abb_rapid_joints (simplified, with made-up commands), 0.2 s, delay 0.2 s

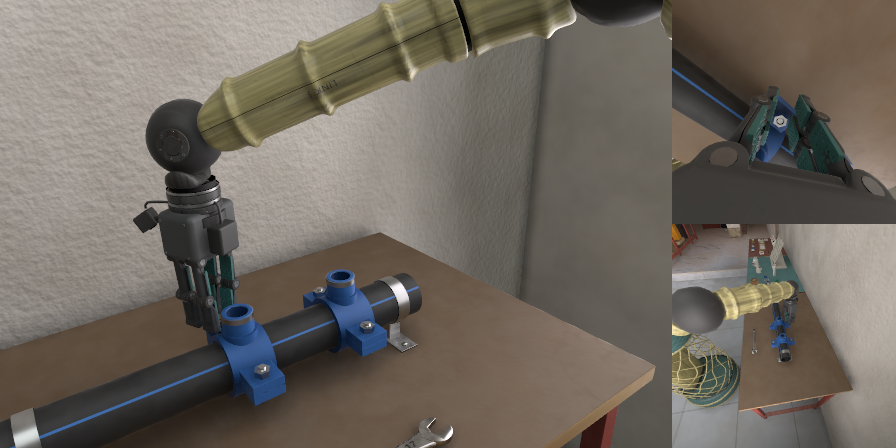R joints 109 14 58 78 115 69 25, 852 31 100, 0 0 -100, 49 -87 0, 24. Torso joints 599. Camera 250 182 453, 80 -46 -37, -51 -86 -4
MoveAbsJ [108.6,14.1,58.2,78.4,114.7,68.7,25.0], v10, fine, tool0;
g_MoveTo 24.1;
Set_torso [599.3];

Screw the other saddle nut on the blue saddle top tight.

MoveAbsJ [105.7,15.8,63.6,80.2,109.6,71.6,-21.8], v150, fine, tool0;
